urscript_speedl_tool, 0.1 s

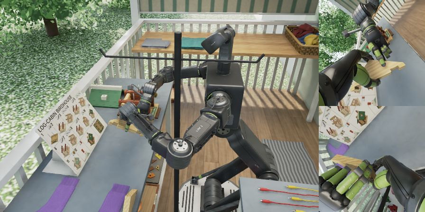R -145 778 1062, -6 20 -98, -47 86 20, 18, tips 15 32 123, 23 64 125, 6 65 124, -10 41 57, -21 40 52. L -179 754 1061, -28 93 22, -6 21 -98, 63, tips 16 -7 124, 24 -84 126, 6 -84 125, -10 -43 56, -22 -42 51. Base. Camera 942, -1 53 85, 100 3 0

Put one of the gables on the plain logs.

speedl(in_tool([0.000, 0.000, 0.000, 0.00, 0.00, 0.00]), a=5) # right
rq_move(247) # right
set_thumb([-0.001, -0.015, 0.010]) # right
set_index([0.000, 0.000, 0.000]) # right
set_middle([0.000, 0.000, 0.000]) # right
set_ring([-0.009, 0.012, -0.011]) # right
set_little([-0.003, 0.010, -0.007]) # right
speedl(in_tool([0.000, 0.000, 0.000, 0.00, 0.00, 0.00]), a=5) # left
rq_move(124) # left
set_thumb([-0.004, 0.204, 0.020]) # left
set_index([0.015, -0.114, 0.010]) # left
set_middle([0.000, -0.089, 0.015]) # left
set_ring([0.000, 0.000, 0.000]) # left
set_little([0.000, 0.000, 0.000]) # left
set_base([0.000, 0.000, 0.00])
